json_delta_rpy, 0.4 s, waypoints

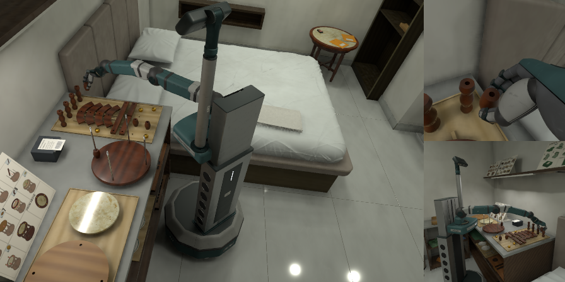R 824 361 903, 7 47 -88, 99 -16 0, 28, tips 15 24 124, 24 67 125, 6 68 125. Base. Camera -781 835 2048, 49 -51 -71, -63 -77 11

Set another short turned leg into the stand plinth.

{"arm": {"position": {"x": -0.3, "y": -0.1, "z": 102.6}, "rotation": {"roll": -0.1, "pitch": 0.0, "yaw": -0.3}, "grip": 0.14, "thumb": {"thumb_x": 1.0, "thumb_y": 11.8, "thumb_z": -2.8}, "index": {"index_x": -1.0, "index_y": -6.6, "index_z": -1.8}, "middle": {"middle_x": -0.1, "middle_y": -5.3, "middle_z": -1.8}}, "base": {"forward": 0.3, "left": 0.0, "turn_left": 0.0}}
